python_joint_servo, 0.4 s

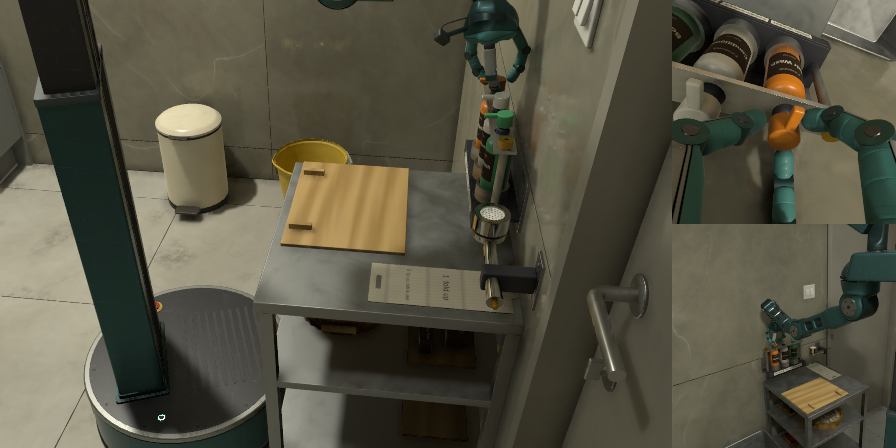R joints 17 57 56 -36 -106 -83, 641 -228 251, 27 -1 -96, 51 85 14, 35, tips 0 -26 152, 22 13 152, -22 13 151. Torso joints 736. Base. Camera 53 -1251 773, 21 77 -60, 97 -26 1
arm.servo_j([0.303, 0.992, 0.978, -0.623, -1.852, -1.441])
arm.gripper.move(0.035)
arm.move_thumb(0.000, -0.026, 0.152)
arm.move_index(0.022, 0.013, 0.152)
arm.move_middle(-0.022, 0.013, 0.151)
torso.move(0.736)
base.move(0.000, 0.000, 0.000)

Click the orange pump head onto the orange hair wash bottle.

arm.servo_j([0.302, 0.958, 1.065, -0.626, -1.859, -1.446])
arm.gripper.move(0.042)
arm.move_thumb(0.000, -0.029, 0.152)
arm.move_index(0.025, 0.015, 0.152)
arm.move_middle(-0.025, 0.015, 0.152)
